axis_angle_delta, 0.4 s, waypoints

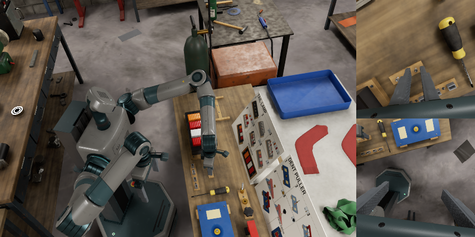R 417 -300 446, 0 0 -100, 0 -100 0, 128. L 573 49 42, 0 0 -100, 5 -100 0, 22. Base. Camera 805 -856 1541, -25 62 -75, 96 26 -11

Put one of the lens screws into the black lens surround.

right position: 0.1 0.1 0.0; rotation: -0.78 -0.62 0.02 0.1
left position: -0.1 0.0 -1.1; rotation: -0.13 -0.04 -0.99 0.2
base: 0.0 0.0 0.0
